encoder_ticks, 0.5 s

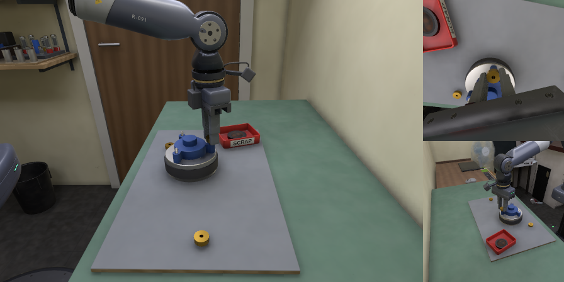R joints 9 55 52 0 72 165, 651 -91 95, 1 0 -100, 11 -99 0, 23. Torso joints 480. Camera 496 -613 365, 25 85 -46, 95 -30 -3
2148,2678,2636,2047,2872,3922,23,480

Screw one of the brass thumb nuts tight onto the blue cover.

2147,2681,2632,2047,2875,3918,36,480
